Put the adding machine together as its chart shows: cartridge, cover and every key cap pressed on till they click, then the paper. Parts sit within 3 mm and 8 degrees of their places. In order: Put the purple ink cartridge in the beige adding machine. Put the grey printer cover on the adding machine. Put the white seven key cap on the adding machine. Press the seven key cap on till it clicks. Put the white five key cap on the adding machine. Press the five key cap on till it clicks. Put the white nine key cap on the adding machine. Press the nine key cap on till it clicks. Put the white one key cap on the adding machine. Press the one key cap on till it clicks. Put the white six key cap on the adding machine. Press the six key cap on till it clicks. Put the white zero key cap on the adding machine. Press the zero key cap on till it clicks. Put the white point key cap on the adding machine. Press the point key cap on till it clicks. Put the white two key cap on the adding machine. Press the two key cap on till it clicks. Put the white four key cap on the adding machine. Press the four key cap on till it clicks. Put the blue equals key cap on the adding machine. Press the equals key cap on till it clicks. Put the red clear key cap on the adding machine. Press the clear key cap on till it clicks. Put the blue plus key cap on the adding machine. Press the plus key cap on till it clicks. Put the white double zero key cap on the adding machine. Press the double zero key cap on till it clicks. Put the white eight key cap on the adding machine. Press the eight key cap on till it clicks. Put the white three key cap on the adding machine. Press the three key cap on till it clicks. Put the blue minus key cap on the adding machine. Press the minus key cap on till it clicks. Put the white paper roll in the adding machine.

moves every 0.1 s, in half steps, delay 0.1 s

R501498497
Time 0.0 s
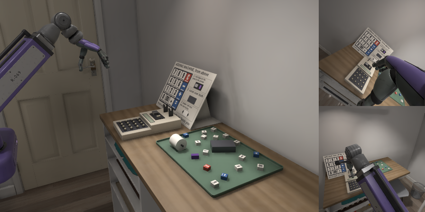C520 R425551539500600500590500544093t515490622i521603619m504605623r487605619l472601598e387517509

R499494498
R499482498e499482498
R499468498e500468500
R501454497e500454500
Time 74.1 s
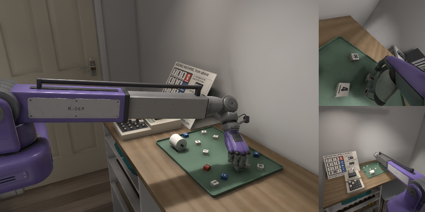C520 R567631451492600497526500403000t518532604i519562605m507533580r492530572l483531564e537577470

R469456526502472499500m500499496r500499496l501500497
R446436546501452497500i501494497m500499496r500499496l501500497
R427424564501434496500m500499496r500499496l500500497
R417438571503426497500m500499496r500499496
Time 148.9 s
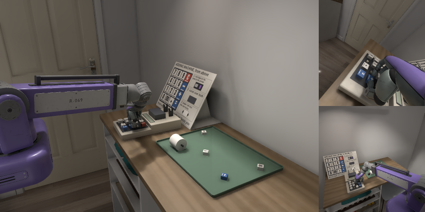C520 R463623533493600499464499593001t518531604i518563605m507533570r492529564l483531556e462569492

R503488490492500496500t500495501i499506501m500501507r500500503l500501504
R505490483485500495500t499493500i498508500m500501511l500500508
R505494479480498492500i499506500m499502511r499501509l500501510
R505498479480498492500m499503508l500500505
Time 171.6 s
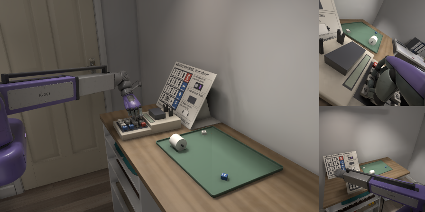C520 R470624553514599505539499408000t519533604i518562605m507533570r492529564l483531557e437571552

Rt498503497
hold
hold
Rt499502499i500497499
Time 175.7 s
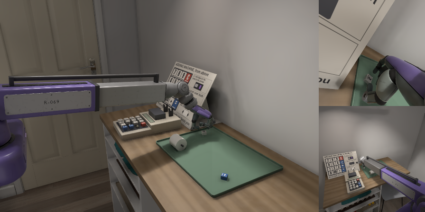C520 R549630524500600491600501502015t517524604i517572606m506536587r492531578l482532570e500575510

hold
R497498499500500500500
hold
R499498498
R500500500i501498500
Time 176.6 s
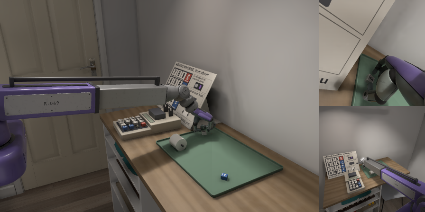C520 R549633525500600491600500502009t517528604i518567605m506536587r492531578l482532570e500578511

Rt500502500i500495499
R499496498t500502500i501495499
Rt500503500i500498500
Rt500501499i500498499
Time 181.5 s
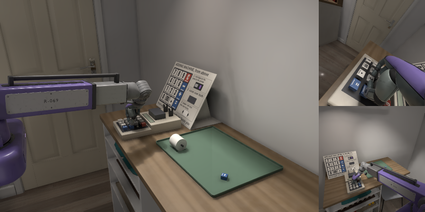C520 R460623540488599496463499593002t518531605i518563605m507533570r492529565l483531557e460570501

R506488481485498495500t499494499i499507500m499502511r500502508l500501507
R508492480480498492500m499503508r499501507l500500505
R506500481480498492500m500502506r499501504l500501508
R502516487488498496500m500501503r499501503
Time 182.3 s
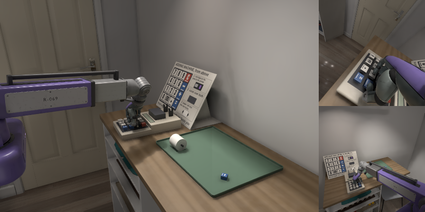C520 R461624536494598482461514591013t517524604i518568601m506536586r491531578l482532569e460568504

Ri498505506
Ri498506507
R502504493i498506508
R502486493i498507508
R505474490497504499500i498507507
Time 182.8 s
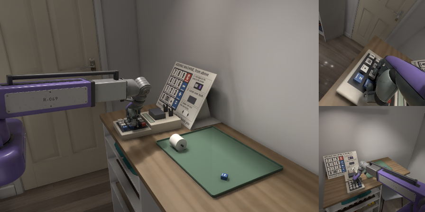C520 R461623535494598482461514591014t517524604i517569604m506536586r491531578l482533570e460567504

R511468483500508500500
R530472464501522497500i500499498
R556486436503544497500i501497496
R576496414505560496500i501497496
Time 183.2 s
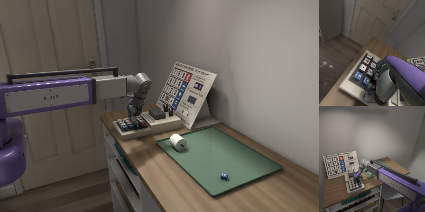C520 R466618530493598483472514595016t517524604i516574608m506536586r491531578l482533570e462563495

R587500402504568494500
R590500399504570492500i500499499
R591498396501572491500
R589498397501572491500
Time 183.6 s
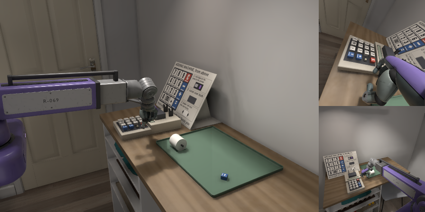C520 R484618511490599491521511597015t517524604i517572605m506536586r491531578l482533570e465563473

R590500399501572491500
R590500399499572490500
R590500399497572491500
R590498399497572491500
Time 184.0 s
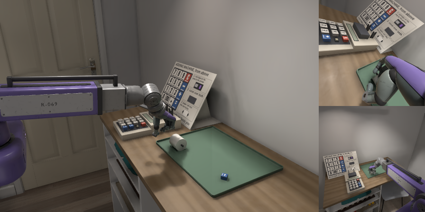C520 R505618488492600497571508570015t517524604i517572605m506536586r491531578l482533570e468563459

R590498399495572491500
R590498399493572492500
R590498401493572492500
R589500403493572492500
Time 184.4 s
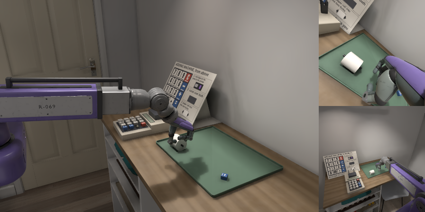C520 R521618470494600498595506532015t517524604i517572605m506536586r491531578l482533570e476564451

R590500401491572493500
R590514401490572495500
R591536403490572495500
R580552415490562495500
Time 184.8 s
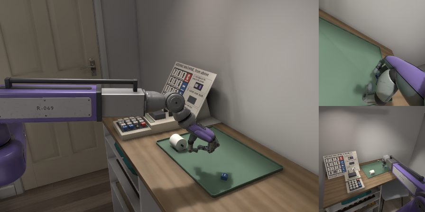C520 R540620449496600496598504480015t517524604i517572605m506536586r491531578l482533570e493568448

R559554437492546496500
R534540463495528498500
R515518482
R502504495497504499500
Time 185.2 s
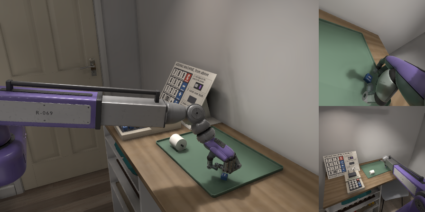C520 R551630438495600493588501453015t517524604i517572605m506536586r491531578l482533570e503575447

hold
hold
hold
hold
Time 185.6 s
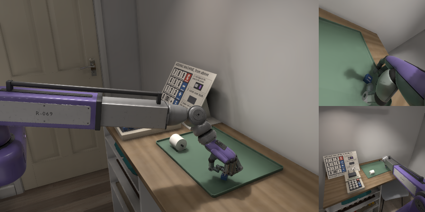C520 R551630438496600492588500452015t517524604i517572605m506536586r491531578l482533570e503576447

R498498501
hold
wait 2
R502508499t500503500i500497500
R503516501500498500500t500505500i500495500
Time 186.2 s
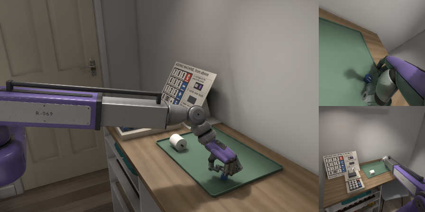C520 R552631438496600492588500452014t517524604i517571605m506536586r491531578l482533570e503576447

R502514499
Ri501495499
Rt500502500i501495499
Ri501495499
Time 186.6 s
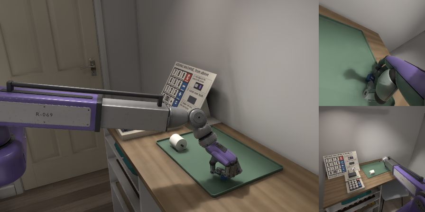C520 R552633438496600492588500453006t517529604i518565605m506536586r491531578l482533570e503578447

Rt500502500i500496499
Rt500503500i500496499
Rt500500499i500499500
Rt501502499i501497499m500499497r500499496l501499497
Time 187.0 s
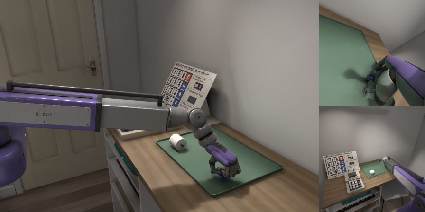C520 R552633438496600492588500453004t517530604i518562604m506536586r491531578l482533570e503578447

Rm500498496l501499496
R500496500t501504499i501495498m500498496r500499496l502499496
R500490500t500504498m500498496r500499496l502499496
R497482503t500504498i501494498m500498496r500499496l501500496
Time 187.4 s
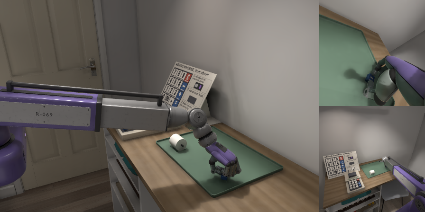C520 R552632438496600492588500453001t518531604i519561604m506534582r492530574l483531565e503577447

R484468516502496499500t499504498m500499496r500499496l501499496
R468454535502490499500t500504498i501494497m500499496r500499496l501500496
R443440562504482499500m500499496r500499496l501500496
R424434586504478499500m500499496r500499496
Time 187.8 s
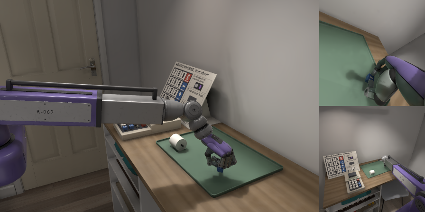C520 R546624445497600493591500459000t518532604i519562605m506533577r492529569l484531560e496570451

R413448598506474498500m501499496r500499496l500500498
R412474601506474498500
R412492601506474500500m500500497r500500496l500500499
R412498601506474500500
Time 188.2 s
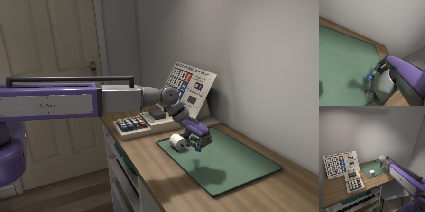C520 R528617466500600496597499476000t518533604i519562605m507532573r492528566l483531557e477564462

R412500601506472500500
R412500601509472501500m500501498r500501498
R412498601509474501500
R412498601507474502500
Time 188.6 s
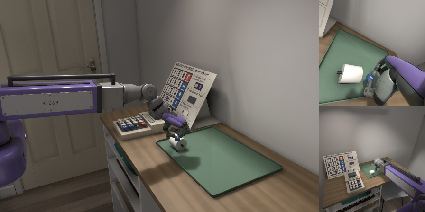C520 R510617487500600500600500495000t518533604i519562605m507533570r492529564l483531557e460564473

R414498600507472502500
R415500602507472502500
R415500602507474502500
R414500600507474502500
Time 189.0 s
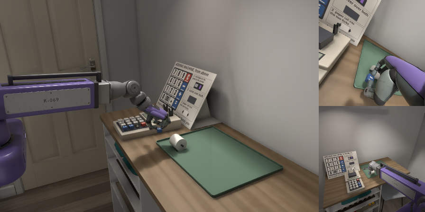C520 R492617508500600504599500514000t518533604i519562605m507533570r492529564l483531557e445564484

R412498601510472503500
R415498597508472504500
R425500588507476502500
R438502572505480502500
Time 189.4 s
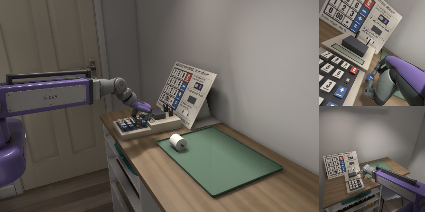C520 R475616528498600507595500532000t518533604i519562605m507533570r492529564l483531557e433564494

R461510545505488502500
R483520519
R497516503503498501500
hold
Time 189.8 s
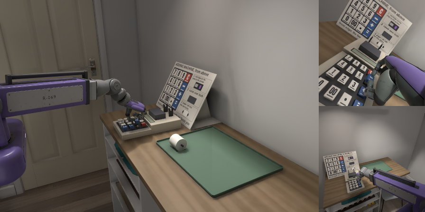C520 R469620535497600509593500538000t518533604i519562605m507533570r492529564l483531557e430566497

hold
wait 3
R501498496
hold
hold
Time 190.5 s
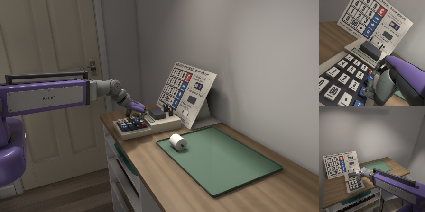C520 R469619535496600509593500538000t518533604i519562605m507533570r492529564l483531557e431566497

R501498497
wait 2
R499506498494504496500
R499512496491508493500
R499514498
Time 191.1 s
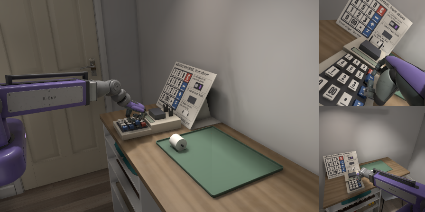C520 R470621534500600506594498535000t518533604i519562605m507533570r492529564l483531557e429567499

R501512497
R501510497
R499506496
R499504498
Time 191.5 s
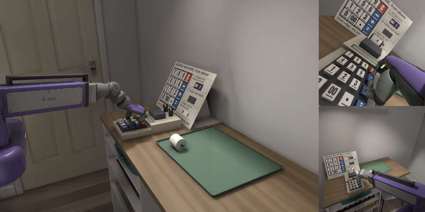C520 R470623534500600505594498535000t518533604i519562605m507533570r492529564l483531557e429569499

R499504498
R499502498t498503498
hold
hold
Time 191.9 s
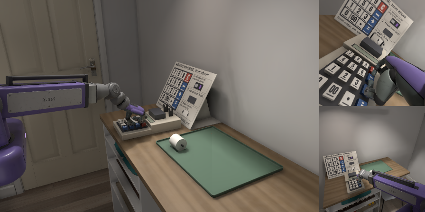C520 R469624534500600505594498535000t518533604i519562605m507533570r492529564l483531557e429570499

R501498497t500502499i500497498
Rt501500500i500499500r500500499
R501496497t501499500i500501500r500500501
R499494498r499500500
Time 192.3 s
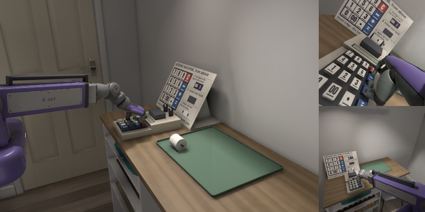C520 R470624534500600505594498535000t518532604i519562605m507533570r492529565l483531557e429570499

R499490498t500498500i500502500r500500499
R499488496498500501500t499496500i499505500m500501507r500500503l500500502
R492488496496500508500t499493500i499507500m500502509r500501506l500500508
R483490495495498515500t499493501i498507500m500502509l500500506
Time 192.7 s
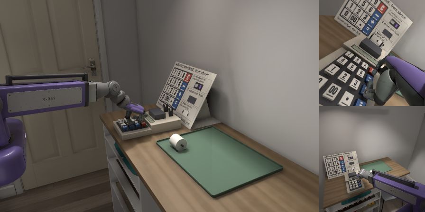C520 R469622534498600504594501535007t518528604i518567605m507534576r492529568l483531559e429568500

R480492492494498519500t499496500i499504500m499502508l499501509
R482498491494500519500m499502507r499501503
R490516495496500512500m500501506r499501503
R495532498m500501503r499501503
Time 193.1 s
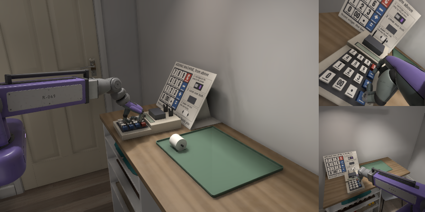C520 R465622533487599500593513535014t517524604i517571605m506536585r491531574l481531567e431566501

R499526498m500501502r500501503l501501502
R497518497499500503500l501501502
Ri499503505m500500501r500500502l501501502
hold
Ri498504507
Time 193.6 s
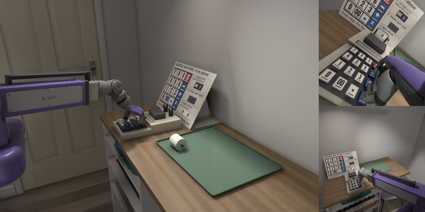C520 R465624533487599501593512535013t517524604i518569601m506536587r491531578l482532570e432567501

R495504498l500500501
R495486498i498505508
R497464497i498505506
R499442498i499504503
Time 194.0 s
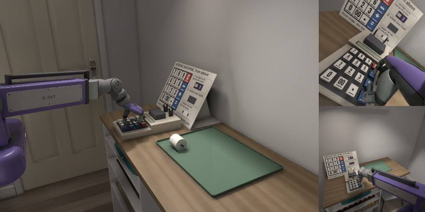C520 R465620533486599500593513535015t517524604i516573609m506536587r491531578l481532570e431564501

R501444497i500499498
R499470498i501497497
Ri501497497
R499498498
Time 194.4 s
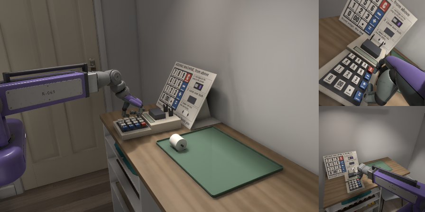C520 R465613533486599500593513535014t517524604i517571606m506536587r491531578l481532570e431558501

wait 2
Rt501498503i500504504m500502503
Rt501490511i500514512m499514520
Rt500478516i502524513m498533533
Rt497472513i506526508m500552530
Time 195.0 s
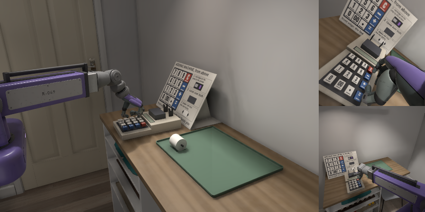C520 R465613533486599500593513535039t518514615i517586618m505550607r491531578l481532570e431558501

Rt498477507i504515503m501554516
Rt501487501i504508499
Rt502494500m501518499
Rt499498500
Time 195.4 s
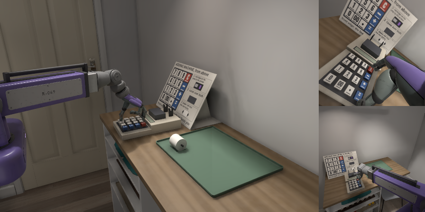C520 R465613533486599500593513535093t517491622i523603619m506603623r491531578l481532570e431558501

R504496494t498503500i501498500m500499499
R517488483t498507500i501495502m500494500
R536478470501498497500t499510500i500492502m500491500
R563482450500496494500t499511500i500492502m500490500
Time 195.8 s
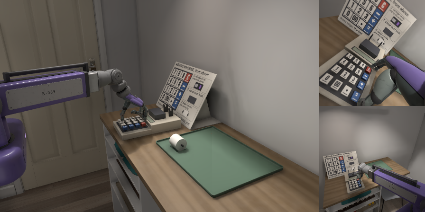C520 R469611530486599500593513536086t515497622i524598621m506599623r491531578l481532570e434557498

R585492434499494492500t500505500i500493502m500495500
R598498423501494491500t500504500i500495501m500495500
R600498423501494491500t500502500i500495501m500498500r500500499l501500500
R601498420501496491500t500507500i500494501m500496500r500499496l501500497
